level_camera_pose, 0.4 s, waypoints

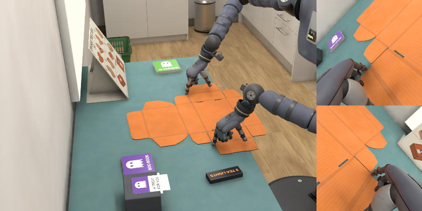R 148 932 1766, 13 99 4, -93 14 -35, 72, tips 15 -12 123, 15 106 123, 6 44 74, -10 40 66, -22 39 60. L 228 932 1333, 14 99 0, 99 -14 1, 72, tips 15 12 123, 15 -105 124, 6 -43 75, -10 -40 67, -21 -39 60. Base. Camera 952, -2 50 87, 100 4 0
R537733691513599504407514465072t500500500i500500500m500500500r500500500l500500500 L557733583514599500599486501072t500500500i500500500m500500500r500500500l500500500 B500500500

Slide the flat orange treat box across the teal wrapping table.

R540733691513599504407514466072i500500501m500500501 L559733582514599500599486499071i501501500
